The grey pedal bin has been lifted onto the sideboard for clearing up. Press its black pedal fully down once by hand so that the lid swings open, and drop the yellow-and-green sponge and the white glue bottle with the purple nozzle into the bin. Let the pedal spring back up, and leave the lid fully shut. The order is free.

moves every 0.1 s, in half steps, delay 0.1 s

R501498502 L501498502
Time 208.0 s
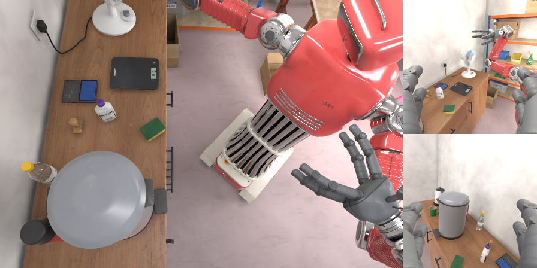C570 R508617397442509419419482556126t518426647i518574647m482574647r482426647e511686458 L570617281444509582582504556126t518574647i518426647m482426647r482574647e642684237

R488512495501502498500t500504500i500496500m500496500r500504500 L489514499499496498500t500496500i500504500m500504500r500496500
R469532486502504493500t500507500i500493500m500493500r500507500 L470538498498490494500t500493500i500508500m500508500r500492500
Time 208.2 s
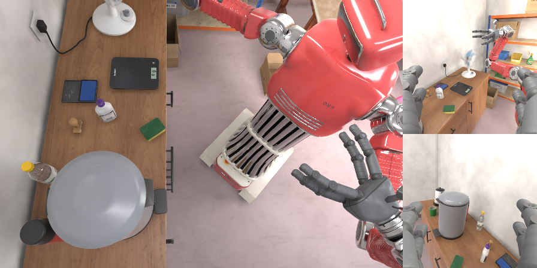C570 R507618396442510420419482556126t518427647i518572647m482572647r482428647e511687458 L569618281443509581582504557126t518573647i518427647m482427647r482573647e642685237

R450552474505506486500t500510500i500491500m500491500r500509500 L451564495497484490500t500490500i500510500m500510500r500490500
R438564469506508484500t500510500i500490500m500490500r500510500 L440578491494480487500t500490500i500510500m500510500r500490500
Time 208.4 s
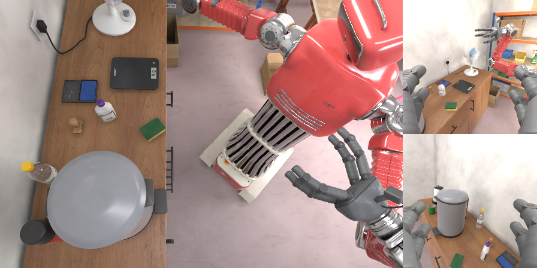C570 R502624394441514421420485558116t518434647i518566647m482566647r482434647e511691456 L564625280439512578579501562116t518566647i518434647m482434647r482566647e643688237

R433572468508510483500t500508500i500490500m500490500r500510500 L436584492494478487500t500492500i500510500m500510500r500490500
R433574468508510483500t500506500i500490500m500490500r500510500 L434586493496476486500t500494500i500510500m500510500r500490500
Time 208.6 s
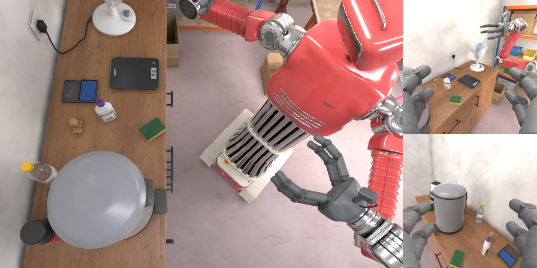C570 R494632390439520423421488560104t518440647i518560647m482560647r482440647e512697454 L557634279433516573574499568104t518560647i518440647m482440647r482560647e644691238

R434574470508510483500t500505500i500489500m500489500r500511500 L434586493496476486500t500494500i500511500m500511500r500489500
R434576472509512481500t500506500i500489500m500489500r500511500 L435586491494478487500t500494500i500511500m500511500r500489500
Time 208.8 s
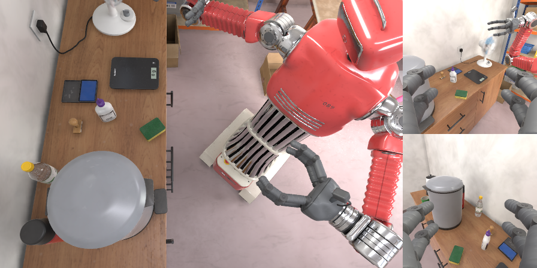C570 R487640387438526426422492563094t518444647i518553647m482553647r482447647e513703453 L550644278428521566567496574093t518556647i518447647m482447647r482553647e644694238

R435574474510512483500t500507500i500491500m500491500r500509500 L436584492495478489500t500493500i500511500m500511500r500489500
R435576474510512483500t500508500i500496500m500496500r500504500 L436586492495476489500t500493500i500511500m500511500r500489500
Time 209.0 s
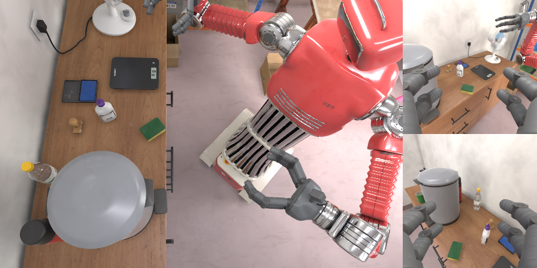C570 R482646385437531429424494565086t518447647i518548647m482548647r482452647e514705453 L544651277425524562563495578085t518553647i518452647m482452647r482548647e644695239

R436576476510512483500t500508500i500497500m500497500r500503500 L436586492497476488500t500492500i500511500m500511500r500489500
R438578477510512483500t500501500i500492499m500492499r500508499 L436584492497478488500t500492500i500511500m500511500r500489500
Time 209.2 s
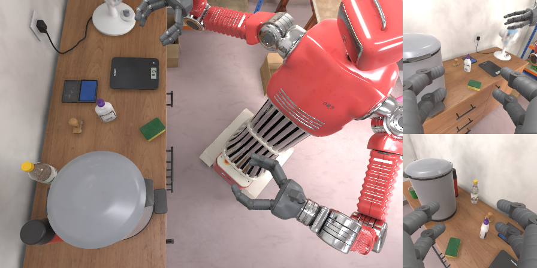C570 R474655382436538433427497568078t518452647i518546647m482546647r482454647e516708453 L537660276421528555556494583074t518549647i518459647m482459647r482541647e644698240

R440578477510514483500t500512499i500473496m500473496r500527496 L436584492495478489500t500491500i500512500m500512500r500488500
R440578477512514482500t500499500i500501500m500501500r500499500 L438584492494476487500t500492500i500512500m500512500r500488500
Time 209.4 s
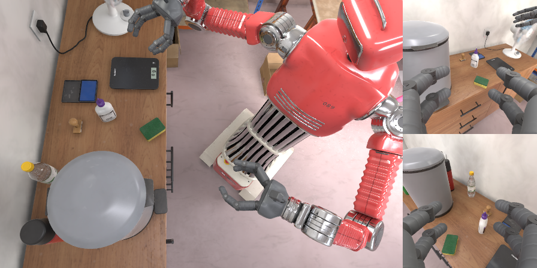C570 R467664380436544437430499571071t518454647i518540646m482540646r482460646e517710453 L530670275419532548549493587062t518543647i518465647m482465647r482535647e643701241

R438580477512514482500t500500499i500507501m500507501r500493501 L438588494494476487500t500491500i500505500m500505500r500495500
R438582479512514482500t500498500i500513501m500513501r500487501 L436588494495476489500t500490500i500505500m500505500r500495500
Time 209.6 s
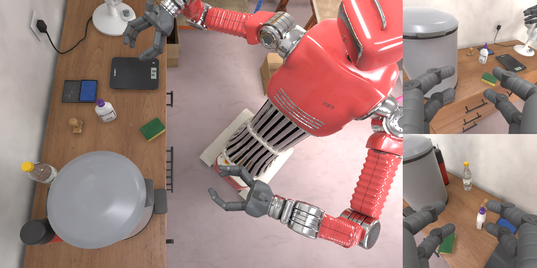C570 R459675377436553444434501575066t518456647i518538647m482538647r482462647e518709454 L521682274416538538539493592047t518536647i518473647m482473647r482527647e640703243

R440584479512516482500t500501500i500506500m500506500r500494500 L436588492495476491500t500489500i500504500m500504500r500496500
R445582480512516482500t500500501 L438586492495476491500t500499499i500502499m500502499r500498499
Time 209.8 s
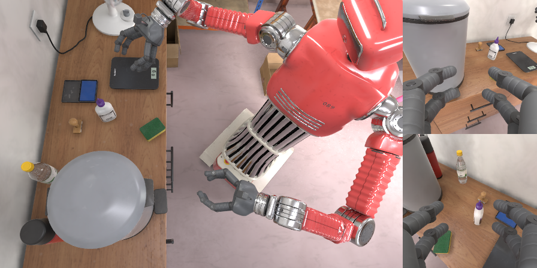C570 R452685375437560450439502579070t518457647i518543647m482543647r482457647e517708455 L514692273414542530530493595038t518529647i518475647m482475647r482525647e636706245

R447582479512516484500t500499500 L440588493495476489500t500490497i500516495m500516495r500484495
R445582480512516484500 L441588495493476489500t500497500i500501500m500501500r500499500
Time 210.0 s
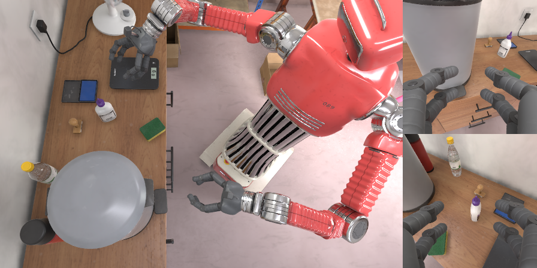C570 R447694373439566457444502583071t518456647i518544647m482544647r482456647e515705455 L508702272414546522522493597032t518527646i518479645m482479645r482521645e633708248

R447584481512516484500 L440590493493476489500t500497501
R451582480510514485500 L440590493494476491500t500496499i500503499m500503499r500497499e454532545
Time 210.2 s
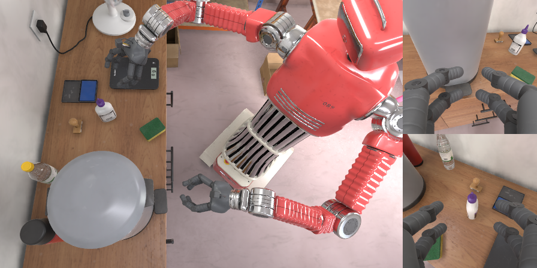C570 R441704371440572464449501586072t518456647i518544647m482544647r482456647e513700454 L501712271414549514513495599028t518524646i518480646m482480646r482520646e628710252

R462568481509512487500 L443590495494476491500t500499501i500497501m500497501r500503501
R472552487508510490500 L446590498494476491500t500500501
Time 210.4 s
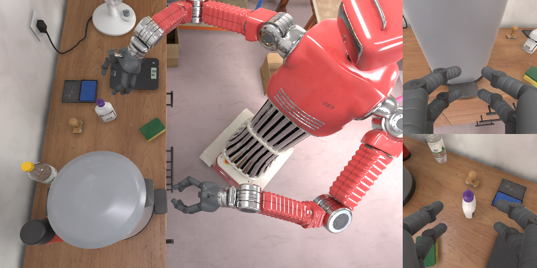C570 R436712369443576469453500588072t518456647i518544647m482544647r482456647e510698452 L495722270415552506505497600024t518522646i518482645m482482645r482518645e623713257

R483530492505506495500 L456574497496478493500
L466558499497484495500
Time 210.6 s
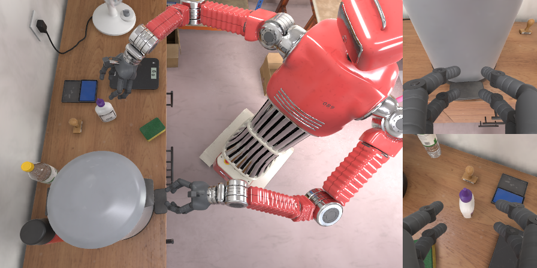C570 R434716368444578472455500589072t518456647i518544647m482544647r482456647e509698450 L491729270416554500499499600029t518523647i518478647m482478647r482522647e621714260

R502498499 L481532499497490497500
L494510500
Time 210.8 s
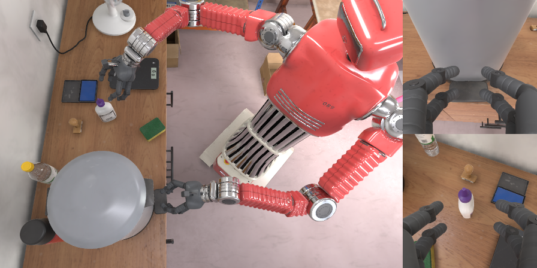C570 R434716368444578472455499589072t518456647i518544647m482544647r482456647e509699449 L487735269417556494493500600030t518523647i518477647m482477647r482523647e616716265

R502496499
hold
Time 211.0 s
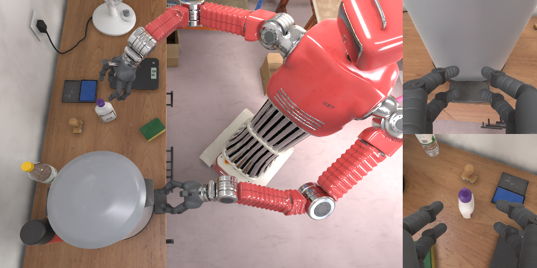C570 R434716368444578472455500589072t518456647i518544647m482544647r482456647e509699449 L487735269417556494493500600030t518523647i518477647m482477647r482523647e616716265

hold
L502498501
hold
R502494501499502498500 L502496501
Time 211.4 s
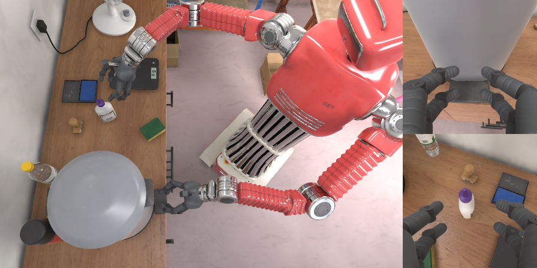C570 R434716368444578472455500589072t518456647i518544647m482544647r482456647e509699449 L487735269417556494492500600030t518523647i518477647m482477647r482523647e616716265

R503494503 L502494501
R501496504500500500500
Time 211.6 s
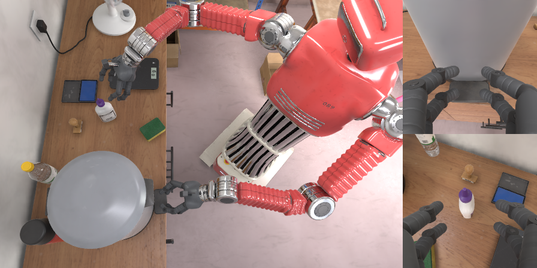C570 R434716368444578472455500590072t518456647i518544647m482544647r482456647e509699449 L487735269417556494493500600030t518523647i518477647m482477647r482523647e616716265

R501498502
hold
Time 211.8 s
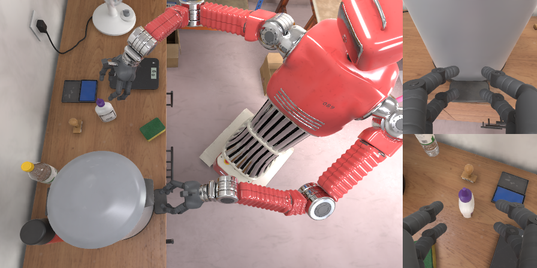C570 R434716368444578472455500590072t518456647i518544647m482544647r482456647e509699449 L487735269417556494493500600030t518523647i518477647m482477647r482523647e616716265

R499502498 L498502501
R490520492 L487518499
